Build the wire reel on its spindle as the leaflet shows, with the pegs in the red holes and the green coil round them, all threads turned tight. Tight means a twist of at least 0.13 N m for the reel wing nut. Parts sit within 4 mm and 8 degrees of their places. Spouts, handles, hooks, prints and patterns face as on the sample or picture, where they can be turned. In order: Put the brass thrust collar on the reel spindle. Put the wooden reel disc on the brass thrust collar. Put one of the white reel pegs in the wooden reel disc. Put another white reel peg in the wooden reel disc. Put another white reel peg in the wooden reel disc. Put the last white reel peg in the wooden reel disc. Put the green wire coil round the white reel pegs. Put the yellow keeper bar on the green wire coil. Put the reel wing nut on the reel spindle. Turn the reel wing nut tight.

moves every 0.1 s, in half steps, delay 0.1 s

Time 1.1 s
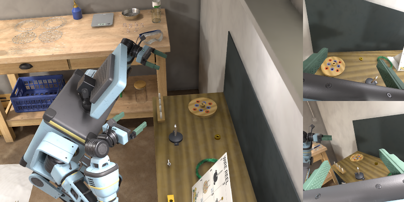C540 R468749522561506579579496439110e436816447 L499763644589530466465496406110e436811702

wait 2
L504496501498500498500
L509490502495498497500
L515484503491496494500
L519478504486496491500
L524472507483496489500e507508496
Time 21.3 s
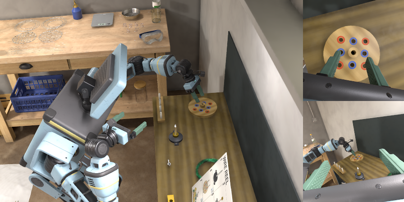C540 R468749522561506579579496439110e436816447 L550831646542588476450500413056e460797694

L522546487
L512544491
L503532497
L500516500
hold
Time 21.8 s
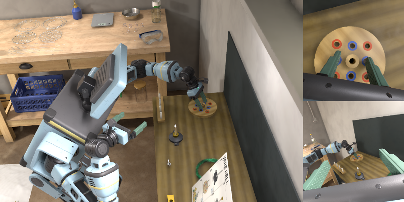C540 R468749522561506579579496439110e436816447 L554841643542588476450500413056e463802691

hold
hold
L500500500500500500464
hold
hold
hold
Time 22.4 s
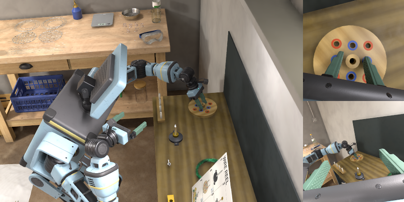C540 R468749522561506579579496439110e436816447 L554841643542588476450500413037e463802691

hold
hold
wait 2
L500484500500502500500
L500466498500504500500
L494440489500506500500
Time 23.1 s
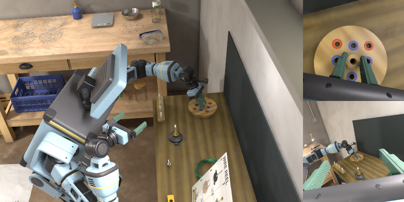C540 R468749522561506579579496439110e436816447 L554840643542588476450500414028e463801691

L485420479500510500500
L472414463500514500500
L460418447498514500500
L451432433498514500500
L445446422500516500500e511486494
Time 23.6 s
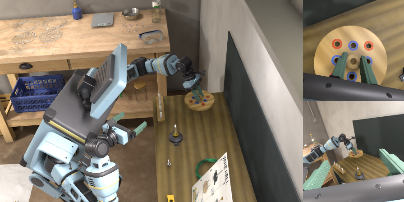C540 R468749522561506579579496439110e436816447 L547819633539587471440500420028e465797690

L441460416500516500500
L439470413500514500500
L436482411500514500500
L434488410498514500500
L436496409498514500500
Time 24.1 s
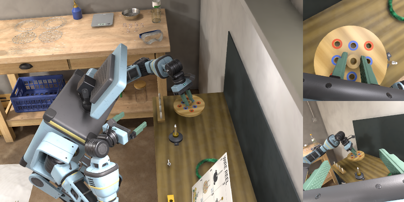C540 R468749522561506579579496439110e436816447 L530810610535587466430501429028e470796686

L436502411500516502500
L439506415500516502500
L445508424500512500500e529504465
L460508445500508500500
L474506467498506500500
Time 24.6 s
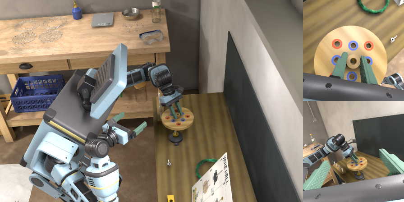C540 R468749522561506579579496439110e436816447 L513811588530588462421500438028e479797676

L488504484
hold
hold
L500508500
L500516500
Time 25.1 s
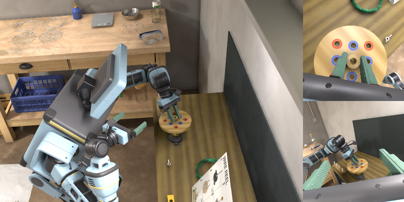C540 R468749522561506579579496439110e436816447 L511812585529587461420500440028e481798674

L500520502
L500520502
L500522500
L500520500
L500518500
